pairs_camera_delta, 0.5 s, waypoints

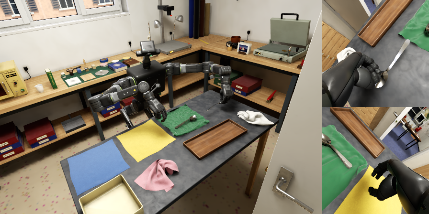R -3 72 1205, 7 84 54, 71 34 -62, 30, tips 15 24 124, 24 69 125, 6 69 125, -10 40 66, -21 39 59. L 445 -36 1388, -4 74 67, -20 -66 72, 0, tips 17 -40 123, 23 -55 124, 7 -49 124, -10 -43 56, -22 -42 51. Base. Camera 823, -8 -84 -54

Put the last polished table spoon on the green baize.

R: position x=+0 y=+0 z=+0 thumb thumb_x=+0 thumb_y=+0 thumb_z=+0 index index_x=+0 index_y=+0 index_z=+0 middle middle_x=+0 middle_y=-1 middle_z=+0 ring ring_x=+0 ring_y=+1 ring_z=+0 little little_x=+0 little_y=+0 little_z=+0 | L: position x=-126 y=+35 z=-57 rotation rx=+5.9 ry=-2.5 rz=+3.5 thumb thumb_x=-3 thumb_y=-12 thumb_z=-5 index index_x=-1 index_y=+5 index_z=-2 middle middle_x=-1 middle_y=+7 middle_z=-3 ring ring_x=+0 ring_y=+0 ring_z=+0 little little_x=+0 little_y=+0 little_z=+0 | base forward=+0 left=+0 turn_left=+0.0
